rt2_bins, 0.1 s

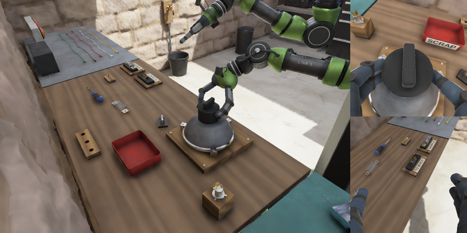R 531 -431 283, 62 -44 -65, -57 -82 0, 126, tips 0 -75 146, 12 74 147, -12 74 147. L 561 -69 140, 61 41 -67, 56 -83 0, 65, tips 0 39 145, 12 -42 147, -12 -42 147. Camera 782 540 589, -13 -79 -59, -98 21 -7

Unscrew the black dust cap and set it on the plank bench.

0 128 128 128 128 128 128 0 128 128 128 128 128 128 128 128 128 128 128 128 128 128 128 125 128 134 129 128 124 128 128 124 128
